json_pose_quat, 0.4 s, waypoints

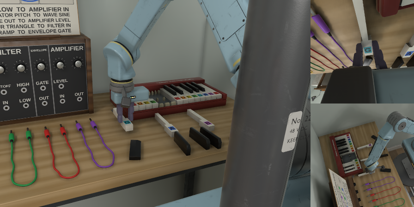R 550 95 41, 0 0 -100, 0 -100 0, 21. Camera -220 361 415, 84 -41 -37, -42 -91 4
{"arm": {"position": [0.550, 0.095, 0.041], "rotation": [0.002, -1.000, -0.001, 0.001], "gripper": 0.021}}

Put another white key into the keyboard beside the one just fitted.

{"arm": {"position": [0.576, 0.054, 0.094], "gripper": 0.000}}
